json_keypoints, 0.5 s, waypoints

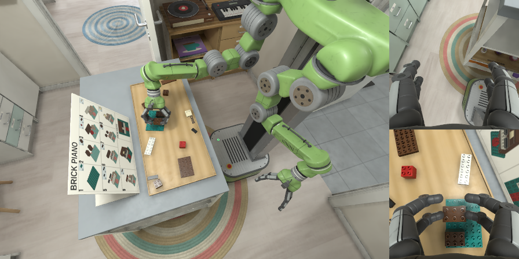R 590 -44 70, 16 47 -87, 95 -32 0, 36, tips 18 -26 131, 18 26 131, -18 28 131, -18 -28 131. L 168 421 -10, 52 16 -84, 27 -96 -2, 126, tips 18 74 147, 18 -74 147, -18 -74 147, -18 74 147. Base. Camera 547 442 835, -15 -46 -88, -96 29 1
{"right": {"points": [570.9, -101.2, 174.0, 563.3, -35.6, 70.0, 616.1, -53.2, 69.9], "thumb": [18.4, -25.8, 130.8], "index": [18.4, 25.8, 130.7], "middle": [-18.4, 27.7, 130.9], "ring": [-18.4, -28.1, 131.0]}, "left": {"points": [104.8, 401.5, 90.5, 187.7, 350.9, -10.9, 147.6, 491.3, -8.7], "thumb": [18.4, 74.0, 146.6], "index": [18.4, -74.1, 146.5], "middle": [-18.4, -74.1, 146.5], "ring": [-18.4, 74.1, 146.5]}, "base": [0.0, 0.0, 0.000]}

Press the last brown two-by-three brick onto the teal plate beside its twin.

{"right": {"points": [570.6, -99.1, 164.9, 562.8, -34.4, 60.3, 615.8, -52.1, 60.3], "index": [18.4, 26.0, 130.9], "middle": [-18.4, 13.8, 124.9], "ring": [-18.4, -14.0, 125.1]}, "left": {"points": [104.8, 401.5, 90.4, 187.7, 351.0, -11.1, 147.6, 491.4, -8.6]}}
